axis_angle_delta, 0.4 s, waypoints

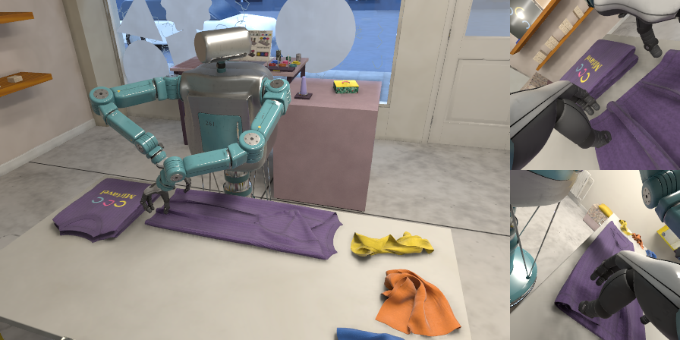R 361 -100 848, 0 3 -100, 1 100 3, 45, tips 15 17 124, 21 77 125, 4 77 125. L 526 -99 849, 0 -2 -100, 0 100 -2, 45, tips 15 -17 124, 21 -77 126, 4 -77 125. Base. Camera 1466 635 1618, -82 -30 -48, -32 95 -4

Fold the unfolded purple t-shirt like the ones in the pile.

right position: 0.0 0.1 -2.7; rotation: -0.23 0.25 0.94 0.4; gripper: 4.6; thumb: 0.0 0.0 0.0; index: 0.0 -0.1 0.0; middle: 0.0 0.0 0.0
left position: 0.2 0.0 -2.8; rotation: 0.59 -0.59 -0.55 0.3; gripper: 4.5; thumb: 0.0 0.0 0.0; index: 0.0 0.1 0.0; middle: 0.0 0.0 0.0
base: 0.0 0.0 0.0
